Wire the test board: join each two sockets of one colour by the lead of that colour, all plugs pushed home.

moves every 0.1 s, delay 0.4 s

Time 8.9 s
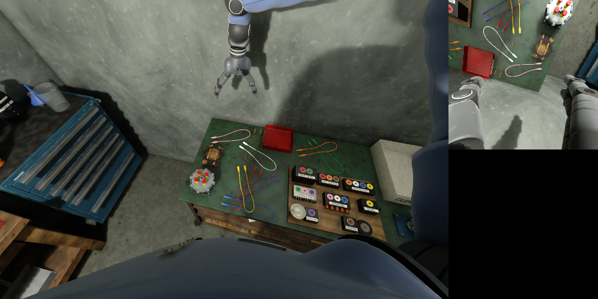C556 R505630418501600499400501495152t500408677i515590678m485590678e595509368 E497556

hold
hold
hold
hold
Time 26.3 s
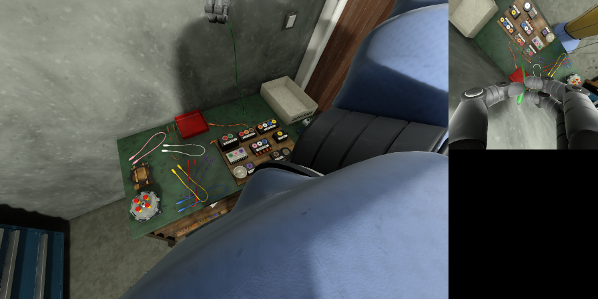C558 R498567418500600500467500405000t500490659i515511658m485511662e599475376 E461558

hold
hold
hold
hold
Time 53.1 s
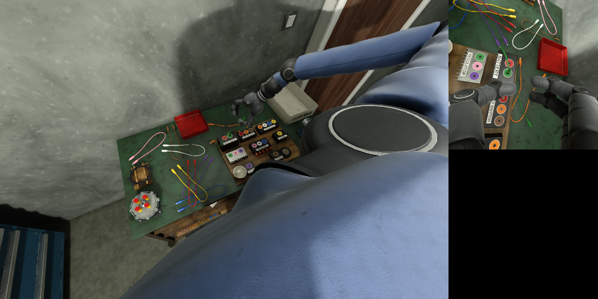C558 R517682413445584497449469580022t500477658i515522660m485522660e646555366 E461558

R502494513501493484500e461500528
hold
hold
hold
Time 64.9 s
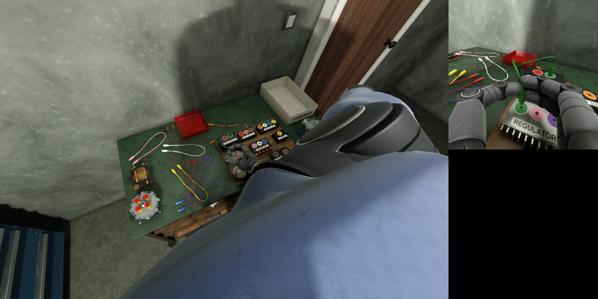C558 R506707376433526570572497570000t500486658i515504660m485512661e621613370 E461558

R498503499e504501495
R499502499e505500495
R499501500e505500495
R499501499i500495497m500493497e505501495
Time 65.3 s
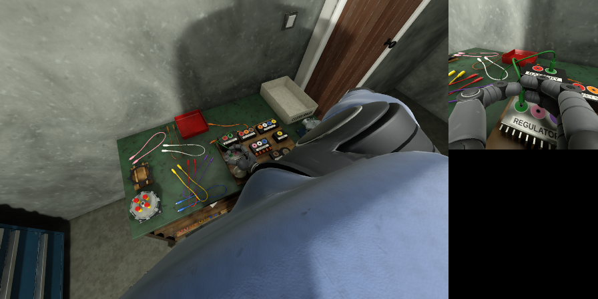C558 R506710377433526570573502569000t500486658i515504660m485512661e622614369 E461558

R501501497t500508496i500494496m500492496e506500495
R503501496t500509495i500493496m500491496e506501494
R504501495t500510494i500492495m500490495e507501493
R504501495t500511494i500491495e507500493
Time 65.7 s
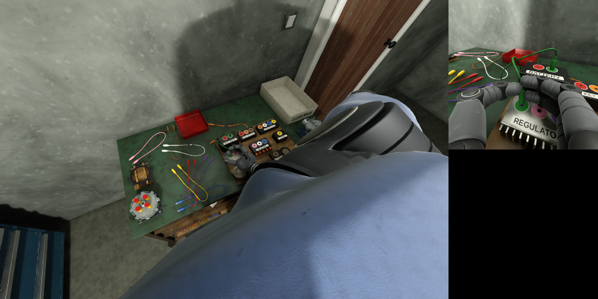C558 R506711378433526570572502569000t500486658i515504660m485512661e624615367 E461558

Rt500512493m500489494
Ri500491495m500489494
hold
hold
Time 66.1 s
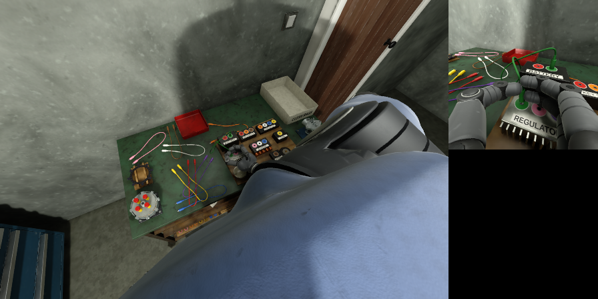C558 R507711377433526570572502569000t500486659i515503660m485512661e627615364 E461558

R503500497501500504500t500518488i500487491m500484490e504505493
R503500497502500507500t500520486i500485490m500482489e506510487
R502502497502500505500t500521486e506508488
R501504498i500485490
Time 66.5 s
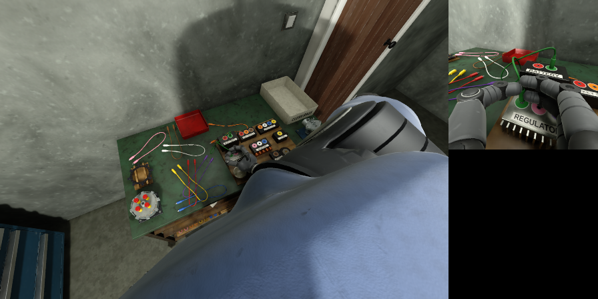C558 R507711377433526570572502569000t500486659i515503660m485511661e627616363 E461558

R501506498m500481489e504503493
R501508497e505504492
R501510497e504505492
R501509497i500484490e504504493
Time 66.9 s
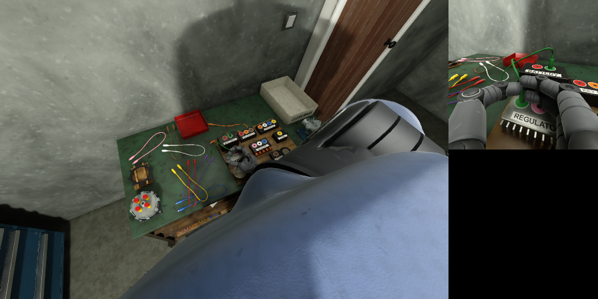C558 R507711377431519570572506569000t500487659i515503660m485511661e629619359 E461558

hold
R501509498
hold
hold
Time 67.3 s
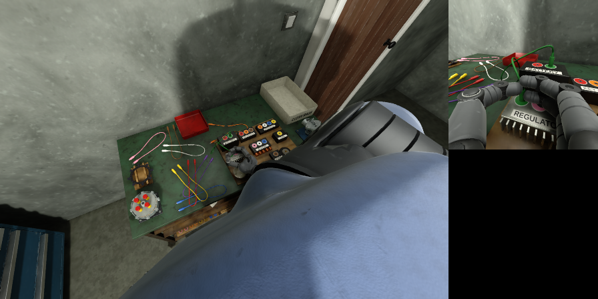C558 R507713377431519570572506569000t500487659i515503660m485511661e631621357 E461558

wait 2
R500504498
R500501499e505498496
R500500499t500514490i500492493m500487492
Rt500502496i500507498m500499496
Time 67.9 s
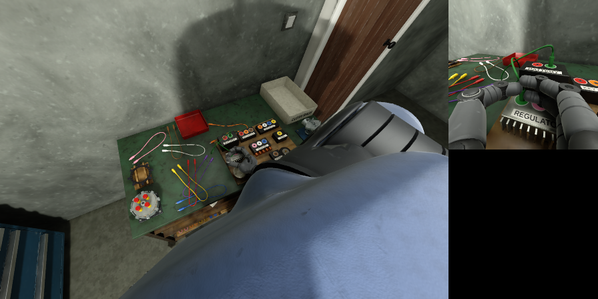C558 R508713377431519570572507569000t500487659i515502660m485511661e631621357 E461558

Rt500493499i500516500m500508498
Rt500491500i500517501m500509499
Rt500491502i500516502m500509501
Rt500496501i500506501m500504501
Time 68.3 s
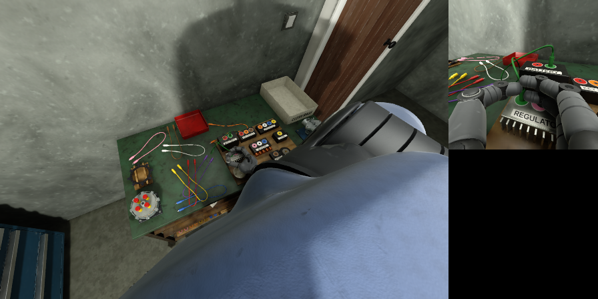C558 R508713376431519570572507569000t500487659i515503660m485511661e632620355 E461558

Ri500501500
Rt500501500
Rt500501500
hold
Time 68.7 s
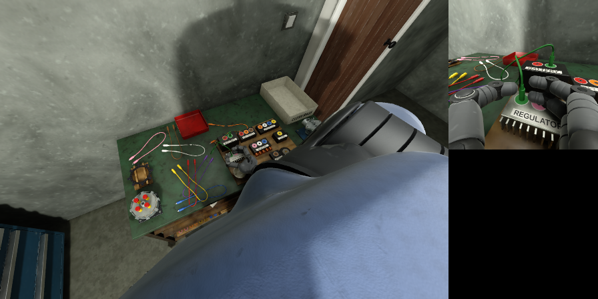C558 R508713376431520570572506569020t500478659i515521660m485520660e632620354 E461558

hold
R505486494t500499500i500501500m500501500e511490497
R507472490501499498500
R495465491506497489500
R478467495511494479500
R462480498514492472500
R452493499516490468500
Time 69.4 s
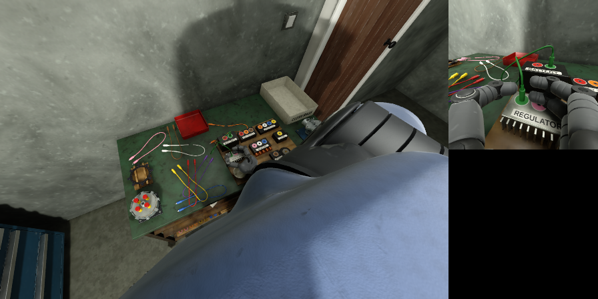C558 R509711375431520570572506569020t500478659i515521660m485521660e634619354 E461558

R451501500516487467500e479511514
R454502500516485466500e477509516
R457502500516483466500e477508516
R458502499516481466500e476507517
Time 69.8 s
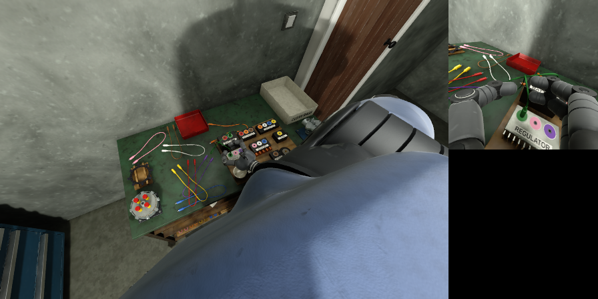C558 R500699374433529568564475573022t500477659i515521660m485521660e635613358 E461558

R459502500515479466500e475503520
R459502500514477466500e473499523
R460502499513476467500e472494526
R462501499512475469500e471489528
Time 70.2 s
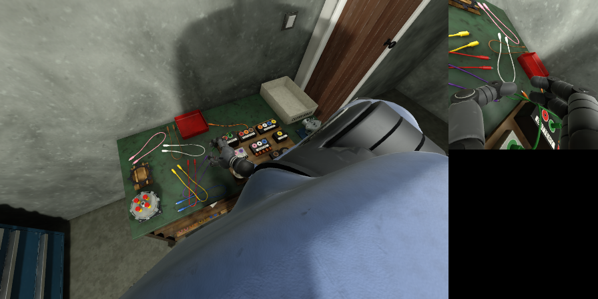C558 R480700374438546564523433570022t500477659i515521660m485521660e625620363 E461558

R470500499509478476500
R477500499506482482500
R482501498505485484500
R482501498505485485500
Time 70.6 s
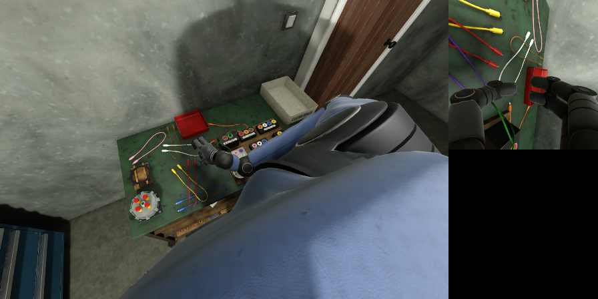C558 R461702374445562556462422550022t500477659i515521660m485521660e611624371 E461558

R481500498504485486500
R482501498503485487500
R483502499503485487500e475503509
R483502498503485486500e466501514
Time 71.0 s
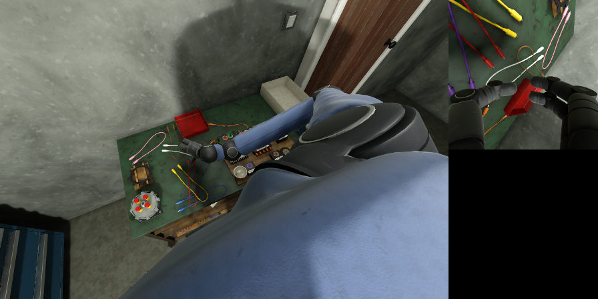C558 R451703374451571550428434524022t500477659i515521660m485522660e600621380 E461558

R480501498503483485500e458501516
R477502499503480484500e453503514
R476503499503478483500e449502512
R472503499504474480500e441498514
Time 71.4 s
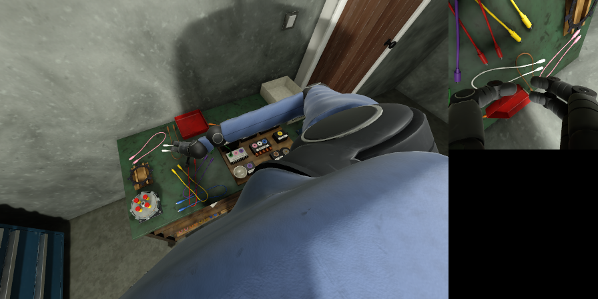C558 R443704374455577546414450500022t500477659i515521660m485522660e590621384 E461558

R465503499504468477500e431493516
R461503499504465477500e430489514
R460503499503463478500
R460503499501462479500
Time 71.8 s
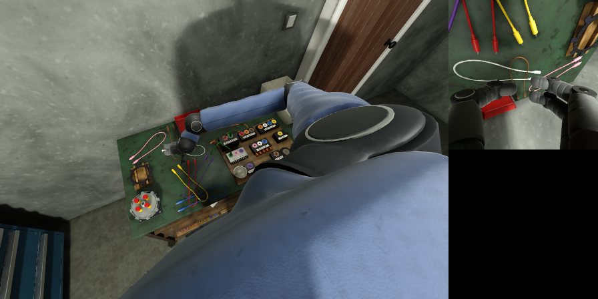C558 R435705374460583540409468475022t500477659i515521660m485522660e571622390 E461558

R460503500500462481500
R459503500500461483500
R457503500499461484500
R456503500498461486500
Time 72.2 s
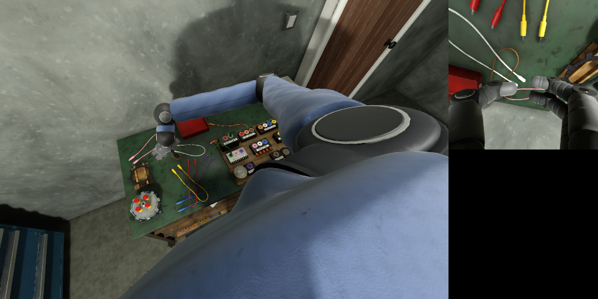C558 R418707375472592527433502426022t500477659i515521660m485522660e542618396 E461558

R454502500497461488500
R452503501496462490500
R449504501496463492500
R448504500497465494500e432473479
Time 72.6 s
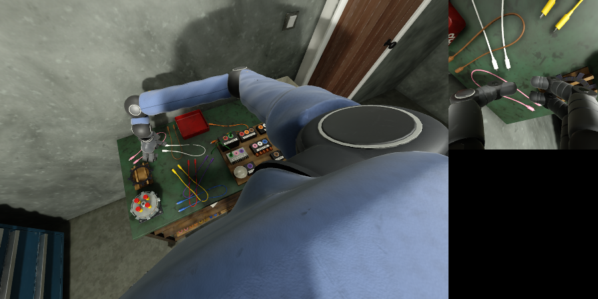C558 R403709375484597516482513403022t500477659i515521660m485522660e514612396 E461558

R449503499498470497500e433461479
R456501501500480499500e446470478
R466501501e463488478
R482501500501499501500
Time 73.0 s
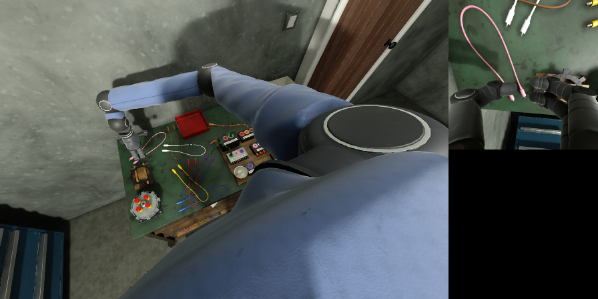C558 R380712375497600502548503412022t500477659i515521660m485522660e486605389 E461558

R494499500
hold
hold
R500499498500500500500
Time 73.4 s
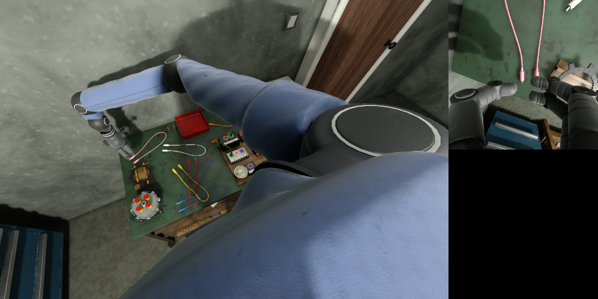C558 R361714376501600500572499431022t500477659i515521660m485522660e463592380 E461558

hold
hold
hold
hold
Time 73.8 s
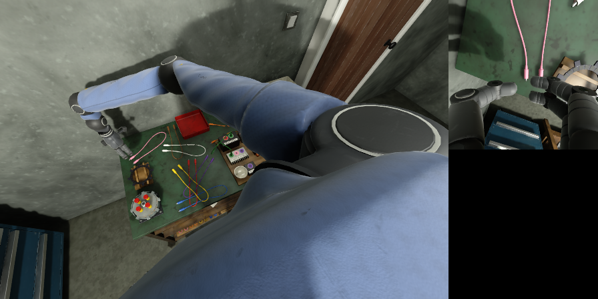C558 R359714376500600500572500431022t500477659i515521660m485522660e462592379 E461558

hold
hold
R501499498
hold
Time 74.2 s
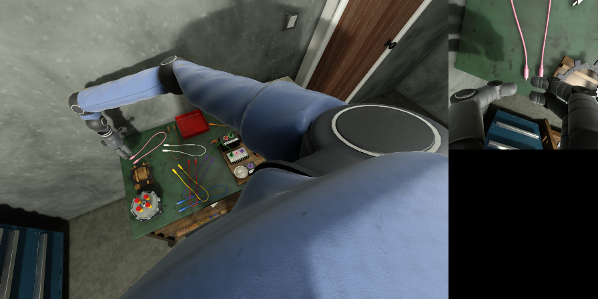C558 R359714376500600500572500431022t500477659i515521660m485522660e462592379 E461558

hold
R506507503498498498500
R511517507496496495500
R511526507496496495500
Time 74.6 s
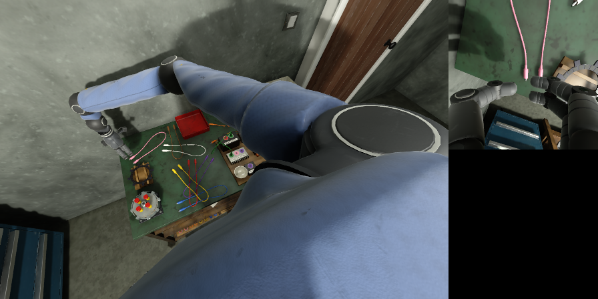C558 R359714376500600500572500431022t500477659i515521660m485522660e462593379 E461558

R509528505496496496500
R506525502
R502518500500499499500
R501512499
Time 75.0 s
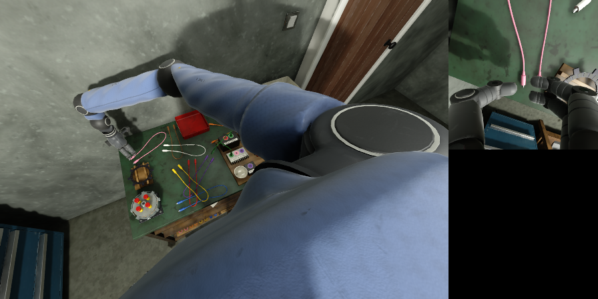C558 R362719378505600496575494434022t500477659i515521660m485522660e460594377 E461558

R501509498
hold
R501502499
hold
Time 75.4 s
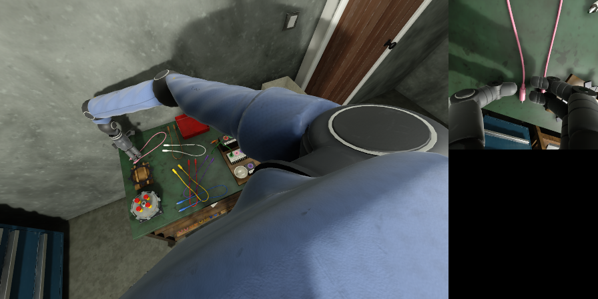C558 R364730379508599493577489437022t500477659i515521660m485522660e456600371 E461558

Rt500499501m500501501
hold
Rt500498501
Rt500503501i500496500m500497501
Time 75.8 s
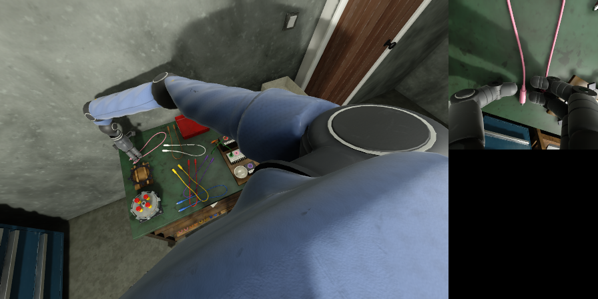C558 R364731379508599493577489437021t500478658i515521660m485521659e455601370 E461558

Rt500504501i500495500m500496501
Ri500495500m500496501
Rt500503501i500495500m500496501
Rt500503501i500495500m500495500
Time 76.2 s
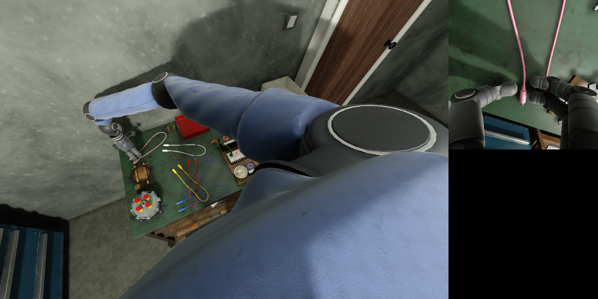C558 R364731380508599493577489437021t500478658i515521660m485521659e455601370 E461558

Ri500495500m500495500
Rt500503500i500495500m500495500
Rt500504500i500495500m500496500
Rt500504500i500495500m500496501
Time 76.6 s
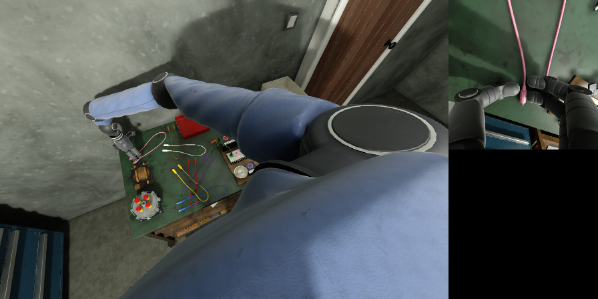C558 R364731380508599493577489437011t500483658i515515660m485516660e455601370 E461558

Rt500502499i500498499m500498500
Rt500504498i500497498m500497499
Rt500505497i500496497m500496498
hold
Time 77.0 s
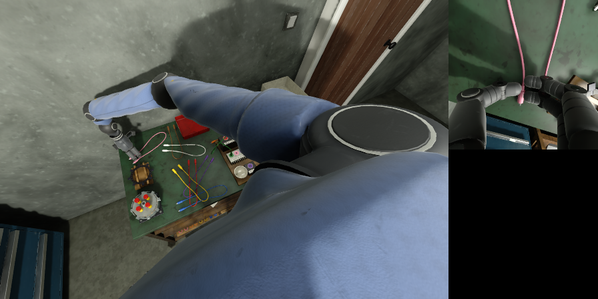C558 R364731380508599493576489437003t500486659i515510661m485511660e455601370 E461558

Rt500506497i500496498m500495498
hold
hold
R498501501503500502500t500507496i500496498m500494498
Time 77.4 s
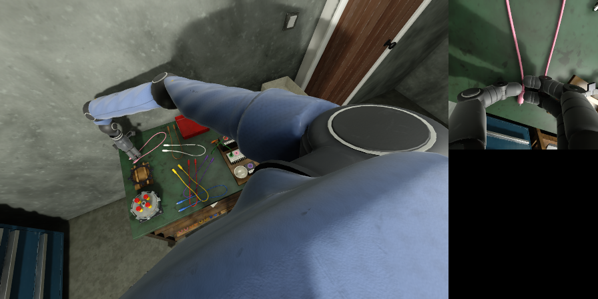C558 R364731380508599492576489437001t500486659i515508660m485511659e454601369 E461558

R496500503505500504500
R496501502505500506500t500508495i500495497
R497503501505500506500
R499504500504500504500t500509494i500494497m500493497
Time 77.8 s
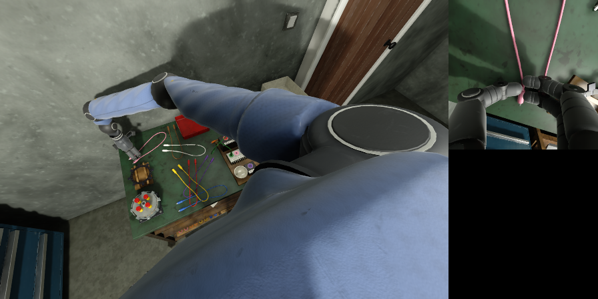C558 R364731380508599493577489437000t500486659i515508659m485511659e454601369 E461558

R500503498
R500499497
R500494498t500510495i500494497m500492497
R500491498
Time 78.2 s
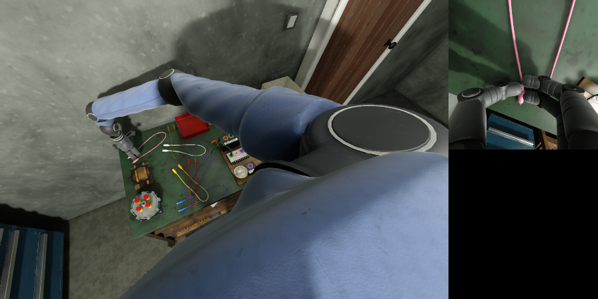C558 R362731381501600499577498436000t500487659i515507659m485510659e459601374 E461558

R501486499t500509495i500495497m500492497
R501477499500502500500t500506496i500497498m500494498
R500466498500503501500
R500453499501507501500
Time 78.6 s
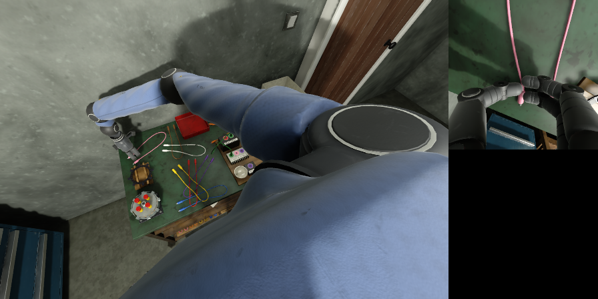C558 R362730381500600500577500436000t500487659i515506659m485510659e461601375 E461558

R500443500502511502500t500507496i500496498
R500437500502512502500t500508495i500495497m500493497e511466518
R501434501502514502500t500509495i500494497m500492497e507457517
R502433501502515503500t500510493i500493496m500491496e508459516
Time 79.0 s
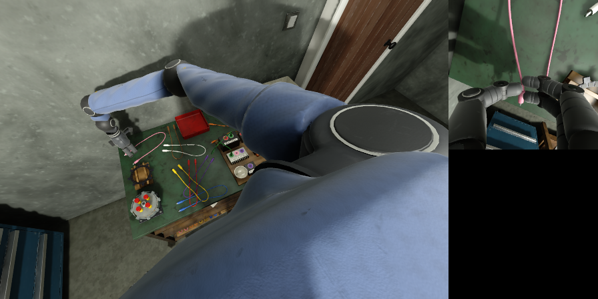C558 R362719381499600501575501433000t500487659i515507660m485511660e464596379 E461558

R502433501501516503500t500512493i500492496m500490496
R502433502501517503500t500513492i500492495m500489495
R502433503501517504500
R503433504501518505500i500492495
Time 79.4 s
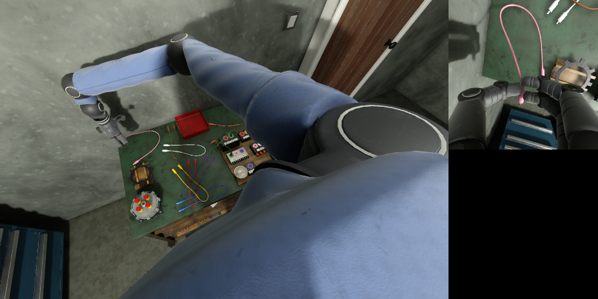C558 R362695382495600505562507422000t500487659i515506660m485510660e470581388 E461558

R503432504501519505500e508460508
R503431504501520505500e507450507
R503431504501520506500e507449504
R503432505501520506500e511449503
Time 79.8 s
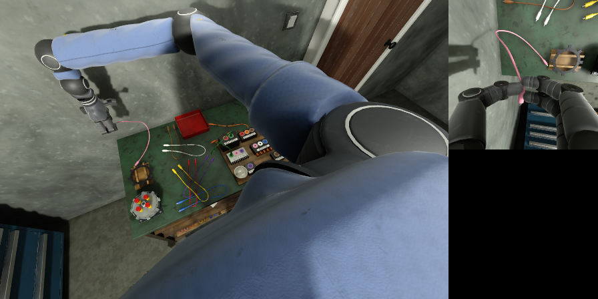C558 R363662384490599510536513408000t500487659i515505659m485510660e477566395 E461558

R503431507501521507500e510447500
R503431507500521508500e513450499
R502432507499521508500e512453497
R502435507499522509500e510457495
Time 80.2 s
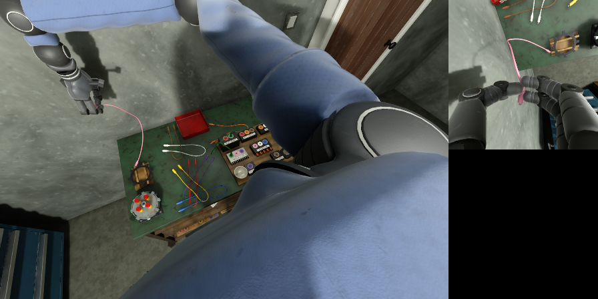C558 R365636387485598515509517402000t500487659i515505659m485510660e482547399 E461558

R501441507499522509500e512462495
R501453508499523510500e513463494
R502467508499523511500e515464494
R504480508498522512500e518469496
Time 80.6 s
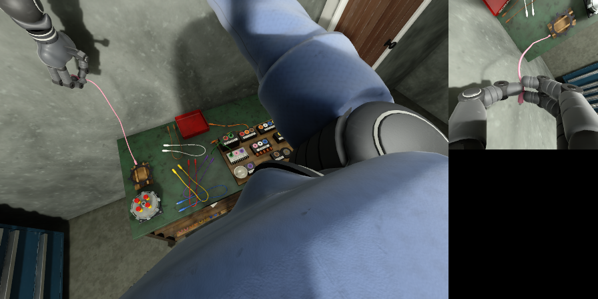C558 R366602391478595522471515406000t500487659i515505659m485510660e488523399 E461558

R505491507497520511500e516477497
R504497504498513507500e510489499
hold
Rt500512493i500493496
